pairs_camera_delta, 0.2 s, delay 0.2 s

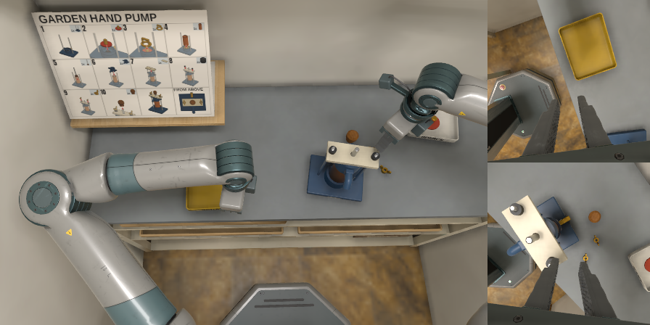R 363 -53 939, 0 35 94, 75 -62 23, 34. L -18 91 933, 0 35 94, 16 -92 35, 31. Base. Camera 1916, 0 -35 -94

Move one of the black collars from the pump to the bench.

R: position x=-20 y=+26 z=-5 rotation rx=-0.5 ry=+1.7 rz=+4.8 | L: position x=+0 y=+0 z=+0 | base forward=+0 left=+0 turn_left=+0.0
